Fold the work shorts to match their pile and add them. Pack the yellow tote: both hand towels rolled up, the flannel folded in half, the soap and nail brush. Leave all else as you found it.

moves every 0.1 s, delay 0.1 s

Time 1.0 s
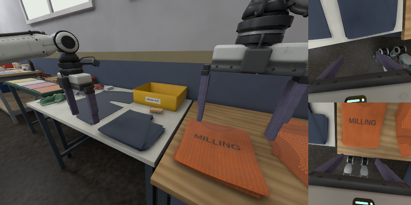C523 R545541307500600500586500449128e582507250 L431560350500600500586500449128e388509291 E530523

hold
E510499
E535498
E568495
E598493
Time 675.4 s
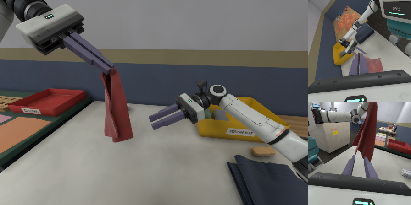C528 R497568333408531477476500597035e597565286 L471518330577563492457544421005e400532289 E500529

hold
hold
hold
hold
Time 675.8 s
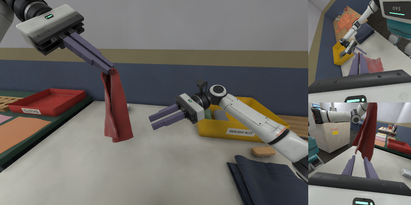C528 R497568333408531477476500597035e597565286 L471518330577563492457544421005e400532289 E500529

hold
hold
hold
R492501496500498500500
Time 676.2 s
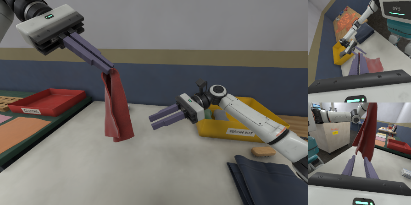C528 R497568333408531477476500597035e597565286 L471518330577563492457544421005e400532289 E500529

R483503492500497500503
R479504491500497500500
R480503491500497500496
R480503491500497500500
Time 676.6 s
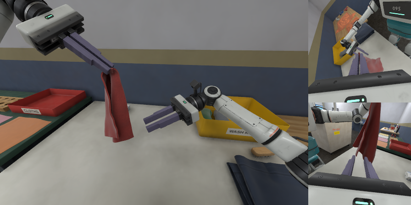C528 R492569331409532474472500596038e593566288 L471518330577563492457544421005e400532289 E500529

R481504492500498500500
R484504493
R487503495500499500500e495500502
R488503496e495500502
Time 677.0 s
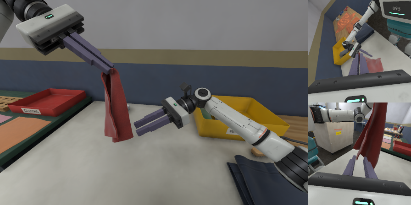C528 R484570327410532471469500595031e589567289 L471518330577563492457544421005e400532289 E500529

R488503496e496501501
R488504495e496502501
R488503496
R488503496
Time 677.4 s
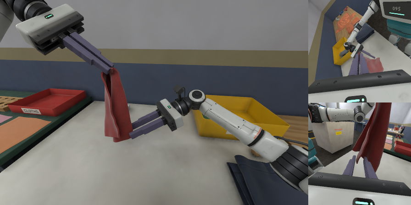C528 R478571326410532470469500595031e587567290 L471518330577563492457544421005e400532289 E500529

R488503496
R493502498
hold
R500500500
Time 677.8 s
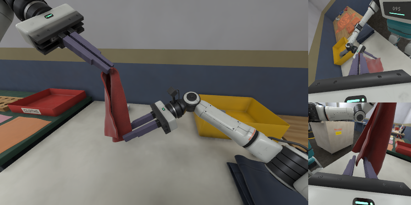C528 R474573324410532470468500595031e584568291 L471518330577563492457544421005e400532289 E500529

R500500500
hold
hold
hold
hold
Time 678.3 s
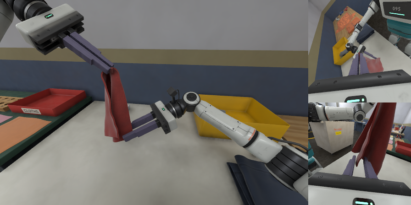C528 R474573324410532470469500595031e584568291 L471518330577563492457544421005e400532289 E500529

R500500499500500500494
R500500499500500500488
hold
R501500499
hold
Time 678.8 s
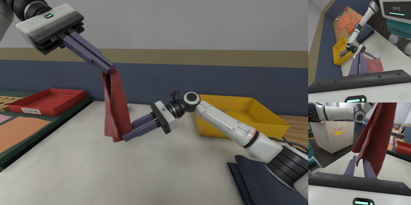C528 R474573324410532470469500595019e585568291 L471518330577563492457544421005e400532289 E500529

R500500500500500500493
R500500500
R500500499500500500496
hold
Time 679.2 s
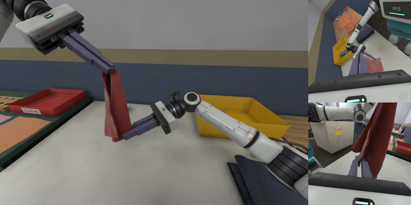C528 R474573324410532470469500595012e585568291 L471518330577563492457544421005e400532289 E500529

R500500499
R500500499500500500495
R501500499
hold
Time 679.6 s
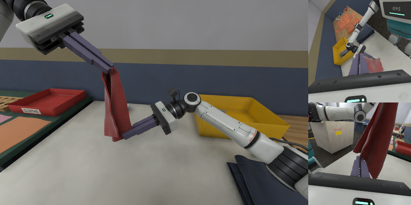C528 R474573323410532470469500595003e585569290 L471518330577563492457544421005e400532289 E500529

hold
hold
hold
R509497501502502498500 L499504501501497502500
R519494503504504495500 L497507502501493503500
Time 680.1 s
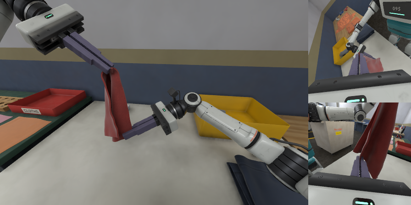C528 R474573323410532471469500595003e585569290 L471518330577563493457544421005e400532289 E500529

R524493504505504494500 L496508502501491504500
R523494504505504495500e521487494 L496509502502491504500
R523493504505504495500e521485494 L496509503502492504500
R523493504505504494500 L496508502502492504500
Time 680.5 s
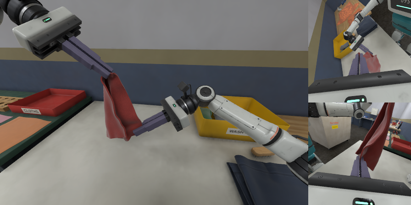C528 R484570325411541479475495597003e594564288 L469522331574567504465543417005e396534286 E500529

R523494504504504494500 L496508502502491504500
R523493504505504494500 L496509502501491504500
R521492505507505493500 L496510502501491505500
R519490505508505491500 L497511502501491506500
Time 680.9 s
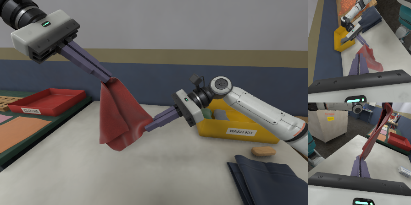C528 R495567327414550489481489598003e602558285 L467526332568572515474543414005e392535284 E500529

R518489505508505490500 L497511502501491506500
R518488505508506490500 L497511502501491506500
R519489505508506490500 L497511502501491506500
R519489505508506489500e507477496 L497511502501490506500
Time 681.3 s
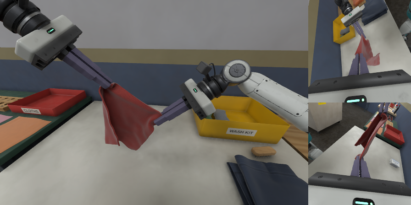C528 R502562329422563502487480597003e607550283 L466531333558577525482543412005e390535282 E500529

R518488506508506489500e507477495 L497511502501490506500
R518488506509506490500e506480495 L497510502501491506500
R514487505508506489500e501479498 L498510501501492505500
R509485504506507488500 L499509501501494505500
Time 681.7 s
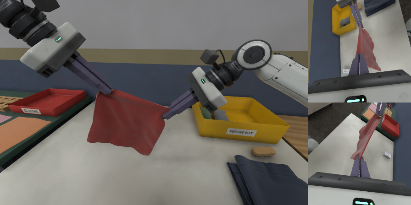C528 R510557331434573517491470595003e610541281 L465536334547581534491543410005e389534281 E500529

R505485504505508488500 L498509501500494505500
R505484504506508488500 L498508501500494505500
R506485503506508488500 L499508501500495505500e499496499
R507484504506509488500 L498508500500495505500
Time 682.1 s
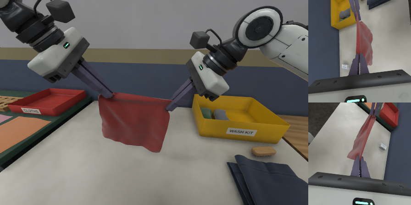C528 R513550333451582530496463593003e606530282 L465539334539584539495544410005e390533282 E500529

R507484504506508488500 L498508501500494505500
R506484503505508489500 L498509501500494505500
R505490502503505493500
hold
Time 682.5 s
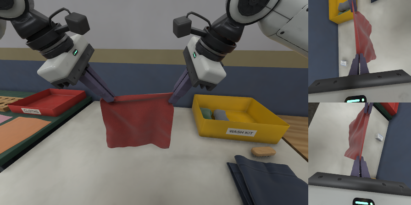C528 R515544334469586541500457590003e600520284 L465543334531586542500544410005e391532282 E500529

L497501500
hold
hold
hold
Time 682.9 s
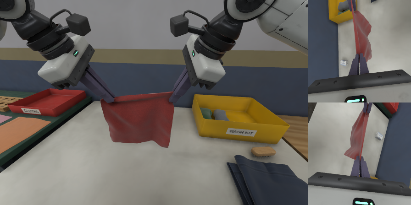C528 R515543334471586542500456590003e599518284 L465543334531585542500544410005e391532282 E500529

hold
hold
hold
hold
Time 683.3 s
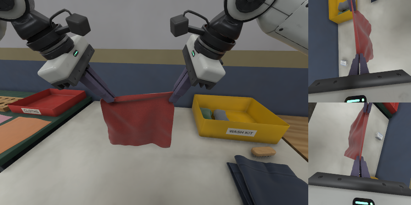C528 R515543334471586542500456590003e599518284 L465543334531585542500544410005e391532282 E500529

hold
hold
hold
hold
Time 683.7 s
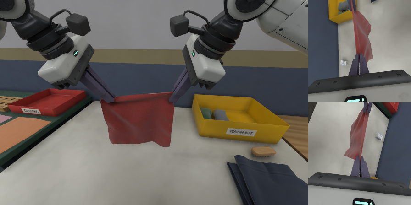C528 R515543334471586542500456590003e599518284 L465543334531585542500544410005e391532282 E500529

hold
hold
hold
hold
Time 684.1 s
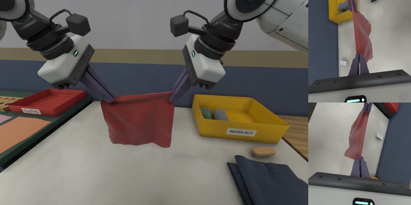C528 R515543334471586542500456590003e599518284 L465543334531585542500544410005e391532282 E500529

hold
hold
hold
hold
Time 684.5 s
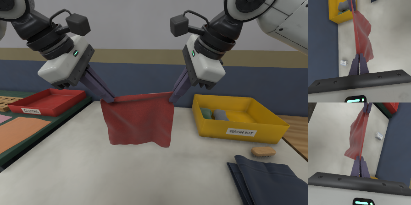C528 R515543334471586542500456590003e599518284 L465543334531585542500544410005e391532282 E500529

hold
hold
hold
hold
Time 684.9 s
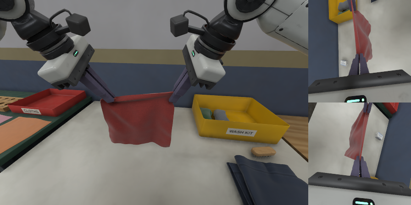C528 R515543334471586542500456590003e599518284 L465543334531585542500544410005e391532282 E500529

hold
hold
hold
hold
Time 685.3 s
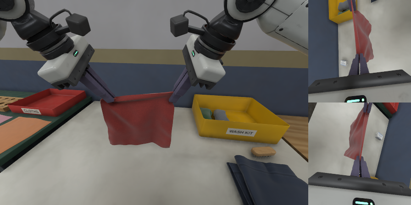C528 R515543334471586542500456590003e599518284 L465543334531585542500544410005e391532282 E500529

hold
hold
hold
hold
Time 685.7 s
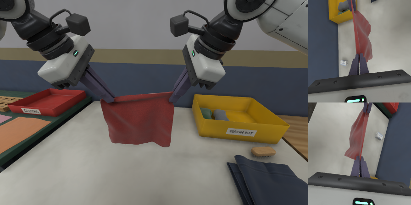C528 R515543334471586542500456590003e599518284 L465543334531585542500544410005e391532282 E500529

R501506493 L497508493499499502500
R501512486499500500500 L496515486498499502500
R501514483498501499500 L496518483
R501514483 L496518483498499502500
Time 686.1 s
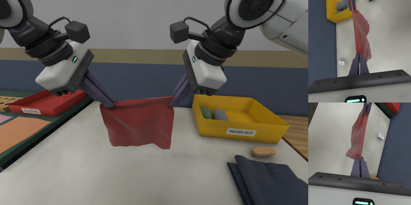C528 R515547330471586541500457590003e600519283 L465547330530586541500543410005e389533281 E500529

R501515483498500500500 L496518484497499502500
R502515482497500500500 L497517484497500502500
R502514482 L496517483497500502500
R501514484498500499500 L496518485
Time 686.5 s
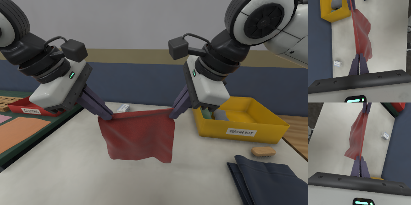C528 R515553323472588539501459591003e602521283 L465554323530587539499541409005e386537279 E500529

R501513494497500499500 L496516495497499502500
R502512505497500500500 L496514506497499502500
R502512511497500500500 L497513511497500501500
R502511512e501505501 L497512512497500501500
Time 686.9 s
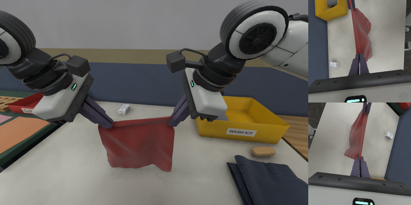C528 R514558322473589536500462593003e602523283 L465560322529589536499538408005e385539278 E500529

R501510512498500500500e501505501 L496512512497499502500
R502510512498500501500e500505501 L497512513497499502500
R502510516497500501500 L497512517
R502509521 L497511521498499501500
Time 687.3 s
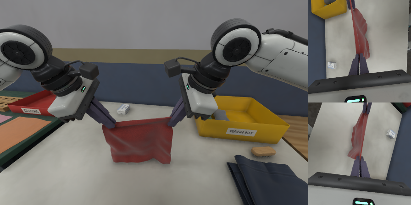C528 R514563327473590534500465594003e601525284 L465564328529590533499534406005e386542279 E500529

R502509523497500500500 L496510523497499501500
R502509523 L496510524497500502500
R502509523498501500500 L497510524498500502500
R502509523498501500500 L497510523498499501500
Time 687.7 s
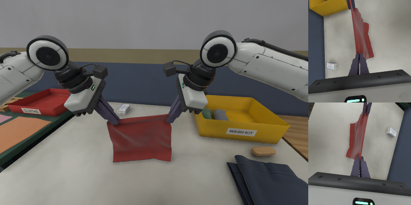C528 R514567337473591530500469595003e598528287 L465568338529591529499531405005e389543282 E500529

R502511523498500500500 L496513523498499501500
R502514524498500500500 L496516524498499502500
R502516524497500501500 L497517524498499502500
R502516524 L497517524498500501500e511501508
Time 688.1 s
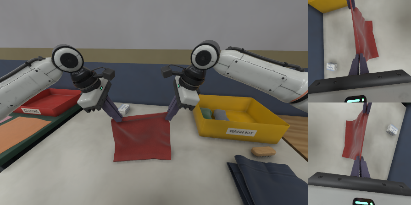C528 R514572347473592527500472596003e594531290 L465573348529592527499528404005e394545286 E500529

R502516523498500500500 L496517524498500501500e510499507
R502515522498500500500 L496516522498499501500e511502507
R502514519 L497516518
R502514515 L497515515
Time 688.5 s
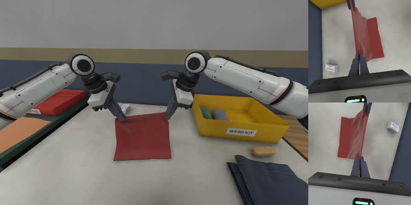C528 R515578357473593524500475597003e589534293 L465580357529593524499525403005e399546289 E500529

R502513512 L496514513
R502513512 L496515512
R502514512 L496515512
R502514512 L497515512
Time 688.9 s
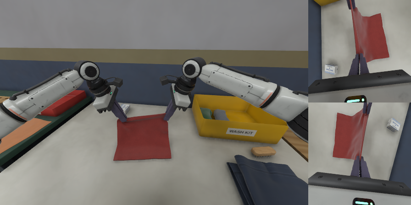C528 R514584362473593524500475597003e586537294 L465586362529593524499525403005e402548290 E500529

R503514512 L497515512
R502513511 L496514511
R502508507e496500502 L496510507
hold
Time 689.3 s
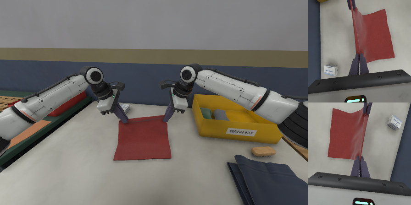C528 R514589366473593524500475597003e583539295 L465591367529593524499525403005e404550292 E500529

hold
hold
hold
R502506500502501500500 L496506497502500501500
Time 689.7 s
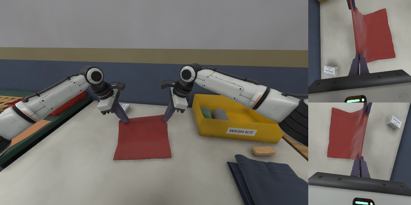C528 R515589367473593524500475597003e583538295 L465590367529593524499526403005e405550292 E500529

R501511499505501500500 L495511494505500501500
R500513498506500501500 L495513493506499501500
R500512497507500501500 L495512493506499502500e483506488
R502509495507500501500 L495509493507500502500
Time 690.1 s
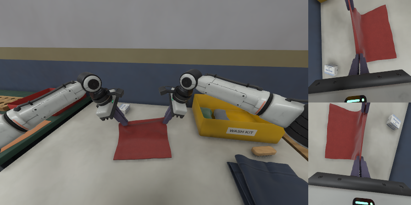C528 R514593366473591532501467595003e586540294 L465594365529590531500533406005e400553289 E500529

R502505491508500500500 L496506491508500501500
R502504490509500500500 L496506491508499501500
R502504490509500500500 L496505491508499501500
R502504490508500501500 L497504491508500501500
